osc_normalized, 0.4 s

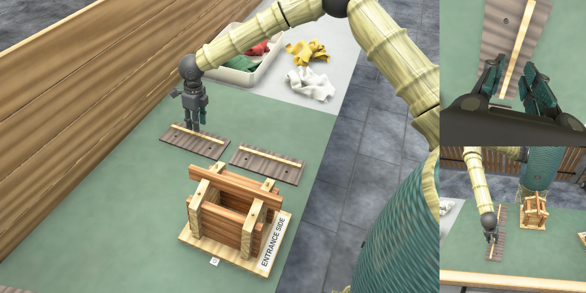R 862 -205 78, 0 0 -100, 16 -99 0, 36. Base. Camera 231 499 880, 42 -57 -70, -81 -59 -1

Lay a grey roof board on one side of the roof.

[-0.001, 0.002, -0.242, 0.000, 0.000, 0.000, 0.36, 0.000, 0.000, 0.000]
